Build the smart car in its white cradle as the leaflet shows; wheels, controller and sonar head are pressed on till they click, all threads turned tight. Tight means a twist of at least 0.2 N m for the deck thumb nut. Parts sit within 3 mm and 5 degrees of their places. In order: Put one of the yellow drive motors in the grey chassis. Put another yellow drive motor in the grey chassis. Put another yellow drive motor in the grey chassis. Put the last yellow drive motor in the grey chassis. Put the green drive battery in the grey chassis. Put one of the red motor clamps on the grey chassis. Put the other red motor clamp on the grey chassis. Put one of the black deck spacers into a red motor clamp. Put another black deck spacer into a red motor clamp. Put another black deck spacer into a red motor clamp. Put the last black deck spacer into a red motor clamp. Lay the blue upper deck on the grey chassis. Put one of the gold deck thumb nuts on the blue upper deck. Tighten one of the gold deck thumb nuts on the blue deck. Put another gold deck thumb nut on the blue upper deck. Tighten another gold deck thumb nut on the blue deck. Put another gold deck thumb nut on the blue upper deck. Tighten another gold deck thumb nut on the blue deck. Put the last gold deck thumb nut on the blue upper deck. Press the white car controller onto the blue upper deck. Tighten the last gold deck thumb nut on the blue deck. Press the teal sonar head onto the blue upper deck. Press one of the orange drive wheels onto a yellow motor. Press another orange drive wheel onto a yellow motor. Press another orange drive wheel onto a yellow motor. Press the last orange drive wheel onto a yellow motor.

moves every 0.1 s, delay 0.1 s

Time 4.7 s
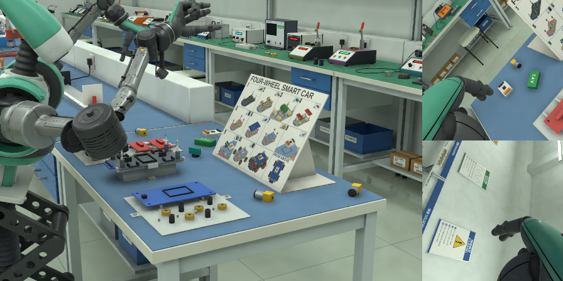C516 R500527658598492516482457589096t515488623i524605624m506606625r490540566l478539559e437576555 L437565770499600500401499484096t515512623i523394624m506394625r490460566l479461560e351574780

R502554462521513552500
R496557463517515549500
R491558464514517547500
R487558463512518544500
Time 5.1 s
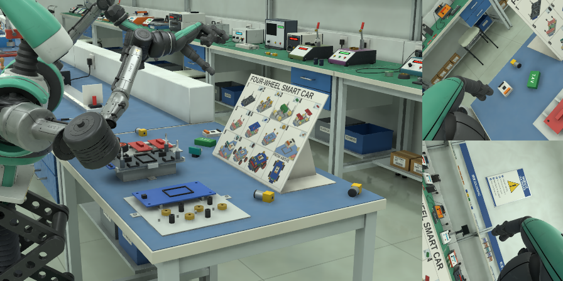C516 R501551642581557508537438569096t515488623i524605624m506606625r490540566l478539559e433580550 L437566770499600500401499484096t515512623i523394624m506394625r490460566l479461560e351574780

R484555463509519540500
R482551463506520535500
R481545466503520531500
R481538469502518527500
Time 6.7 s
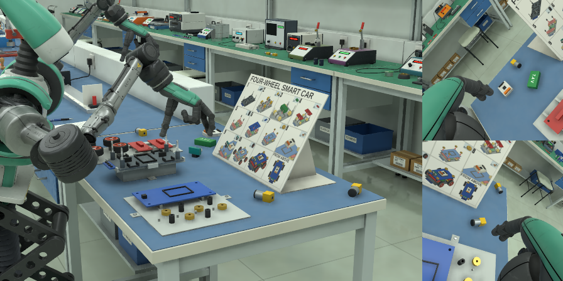C516 R481592613500600500598500517096t515488623i524605624m506606625r490540566l478539559e423583541 L437566770499600500401500483096t515512623i523396625m506395625r490460566l479461560e351574780

L495544523500490500500t500488500i501512500m500512500
L494554528500488500500t500489500i500511500m500512500
L493557529500487500500t500488500i500504500m500512500
L493558529500487500500t500493500i500504500m500505500e472524489
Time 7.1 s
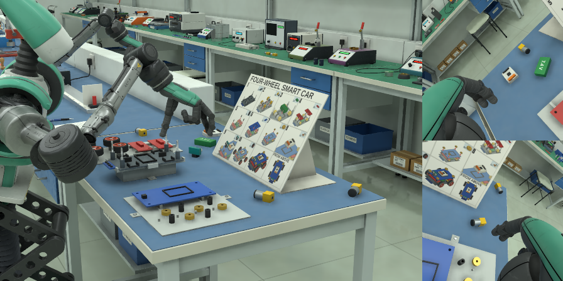C516 R481592613500600500598500517096t515488623i524605624m506606625r490540566l478539559e423583541 L435583778499600500404499471069t515496624i524414626m506410625r490460566l479461560e343584778

L493558529500487500500t500495500i500503500m500504500e474519488
L493558529500487500500t500490499i499506499m500505499r500500499l500500499e476516488
L493557528500488500500t500499500i500501500m500502500l501500500e480514489
L494553525500489500500l501500500e484510491
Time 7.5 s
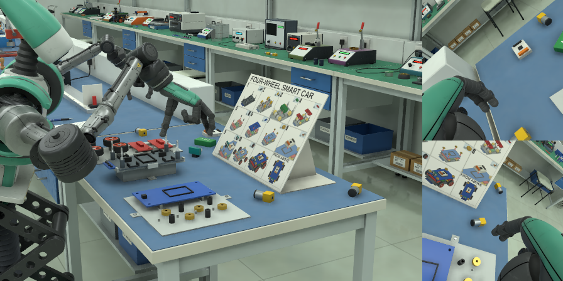C516 R481592613500600500598500517096t515488623i524605624m506606625r490540566l478539559e423583541 L433606790499600500411499454053t515486624i524419625m506418625r490460566l479461560e333592774

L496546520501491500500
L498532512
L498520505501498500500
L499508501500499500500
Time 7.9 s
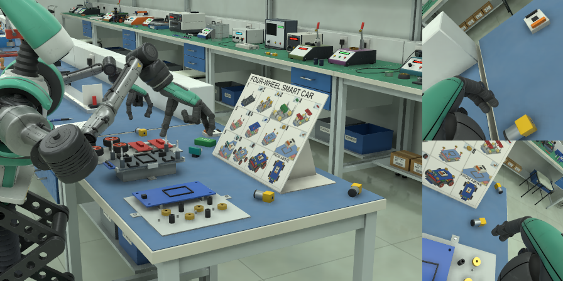C516 R481592613500600500598500517096t515488623i524605624m506606625r490540566l478539559e423584541 L431625798499600500417499444054t515488624i524418626m506418625r490460566l479461560e328595771

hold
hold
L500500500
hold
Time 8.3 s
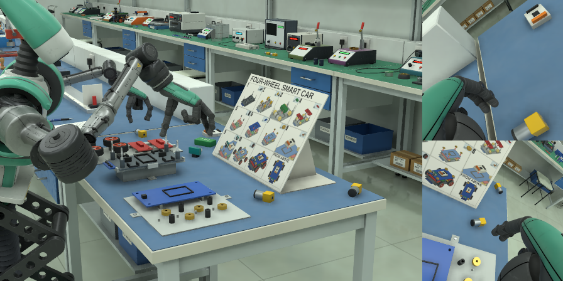C516 R481592613500600500598500517096t515488623i524605624m506606625r490540566l478539559e423584541 L431627799499600500418499443054t515488624i524418626m506418625r490460566l479461560e328596771

hold
L501500490t500499500i500501500m500501500
L501500480500499500500t500496500i500502500m500502500
L502504470500498500500t501485498i499507499m500507498r500500498l500500498
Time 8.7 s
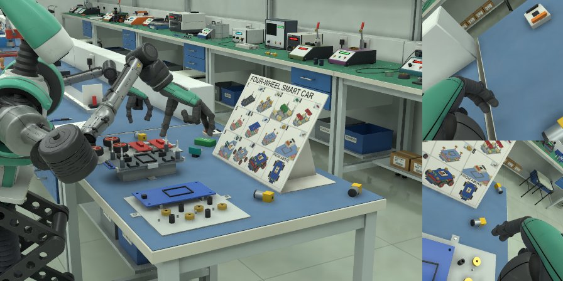C516 R481592613500600500598500517096t515488623i524605624m506606625r490540566l478539559e423584541 L431628798499600500418499443054t515488624i524419626m506419625r490460566l479461560e328596771

L502508467500498499500t500497500i500502500m500502500r500500501l499500500
L502510474500498500500t500503500r500500501l500500501
L501509486e498497500
L500506496
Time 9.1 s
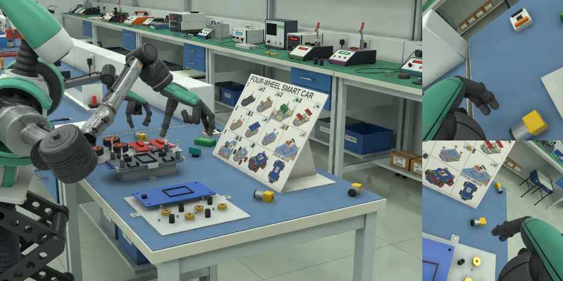C516 R481592613500600500598500517096t515488623i524605624m506606625r490540566l478539559e423584541 L431630786499600500419500441045t515482624i524422625m506422625r490460566l478461559e327597770

L500503499
hold
hold
L500499500
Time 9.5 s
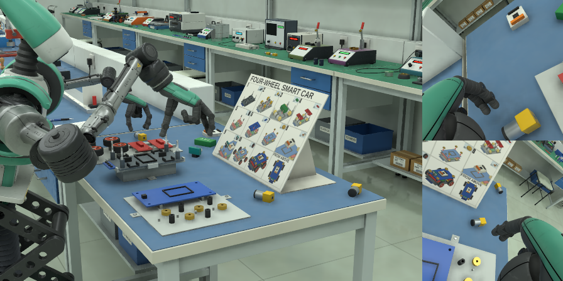C516 R481592613500600500598500517096t515488623i524605624m506606625r490540566l478539559e423583541 L431632785499600500419499441048t515485624i524422626m506422625r490460566l479461560e327596770

hold
hold
L499499500
hold
L500499500
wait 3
L500496498
L500494496
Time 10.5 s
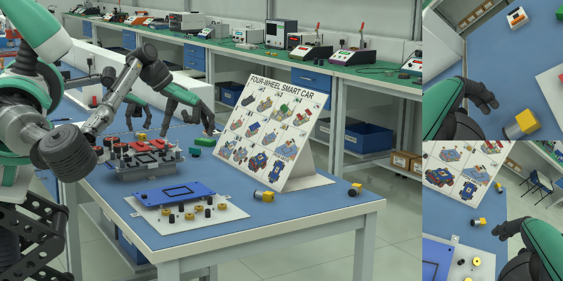C516 R481592613500600500598500517096t515488623i524605624m506606625r490540566l478539559e423583541 L431632785499600500419499441048t515485624i524422626m506422625r490460566l479461560e327596770

L500495494500499500500
L501499492
L501503493
L501506495
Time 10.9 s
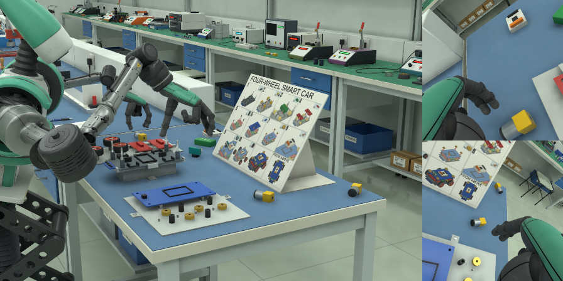C516 R481592613500600500598500517096t515488623i524605624m506606625r490540566l478539559e423583541 L432630782499600500420499440048t515485624i524422626m506422625r490460566l479461560e327596770

L500505498
hold
hold
hold
L500506500t500495500i500505500m500505500
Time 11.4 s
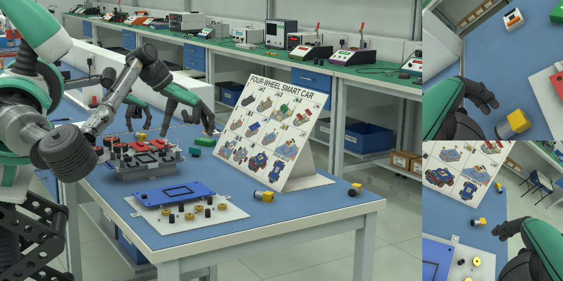C516 R481592613500600500598500517096t515488623i524605624m506606625r490540566l478539559e423583541 L432632781499600500420499440048t515485624i524422626m506422625r490460566l479461560e327596770

L500512500
L499515500500499500500i500505500m500505500
L499514500t500496500i500506500m501505500
L500511500i500506500m501505500
